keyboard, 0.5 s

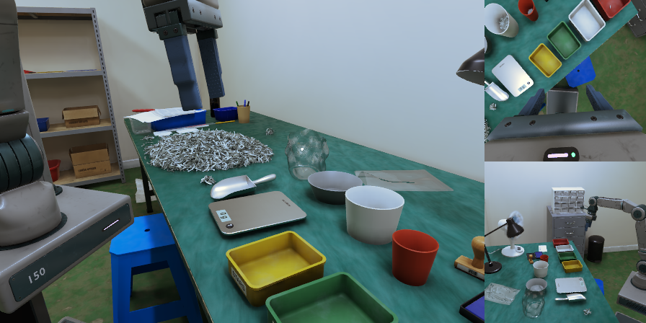R -47 38 372, 14 99 -1, -21 2 -98, 82. Camera 389, -1 32 95, 100 4 0

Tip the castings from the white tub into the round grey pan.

> d100 f48 w50 q7 l7 x22
